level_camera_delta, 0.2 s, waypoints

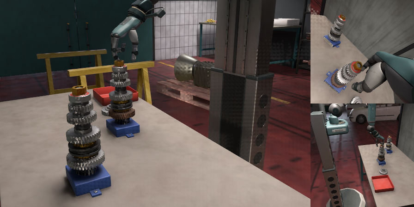R -106 171 1013, 0 100 0, -86 0 -51, 29, tips 15 14 125, 14 72 125, 6 43 74. Base. Camera 1201, 0 31 95, 100 2 0

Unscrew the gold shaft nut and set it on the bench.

R504500479500495500505t500500500i500510500m500500500 B500500500
